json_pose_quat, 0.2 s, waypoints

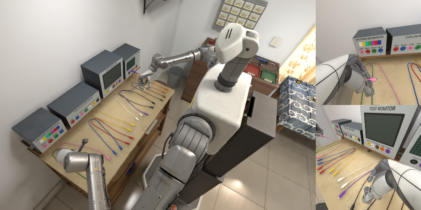R 503 -238 886, -40 40 -82, 89 39 -24, 6, tips 17 35 122, 18 68 124, 7 46 80, -11 43 71. L 548 376 884, 8 -40 -91, -94 -35 7, 0, tips 18 -39 122, 19 -61 124, 7 -48 68, -11 -46 60. Base. Camera 97 532 1744, 22 -61 -76, -87 -48 13
{"right": {"position": [0.503, -0.238, 0.886], "rotation": [0.292, -0.549, -0.781, -0.050], "gripper": 0.006, "thumb": [0.017, 0.035, 0.122], "index": [0.018, 0.068, 0.124], "middle": [0.007, 0.046, 0.080], "ring": [-0.011, 0.043, 0.071]}, "left": {"position": [0.548, 0.376, 0.884], "rotation": [0.145, 0.807, -0.552, 0.152], "gripper": 0.000, "thumb": [0.018, -0.039, 0.122], "index": [0.019, -0.061, 0.124], "middle": [0.007, -0.048, 0.068], "ring": [-0.011, -0.046, 0.060]}, "base": [0.000, 0.000, 0.000]}

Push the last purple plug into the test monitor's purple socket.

{"right": {"position": [0.482, -0.213, 0.870], "rotation": [0.285, -0.389, -0.875, -0.044], "middle": [0.007, 0.047, 0.080], "ring": [-0.011, 0.044, 0.071]}, "left": {"position": [0.575, 0.390, 0.890], "rotation": [0.121, 0.901, -0.358, 0.212], "thumb": [0.019, -0.051, 0.118], "index": [0.021, -0.050, 0.118]}}
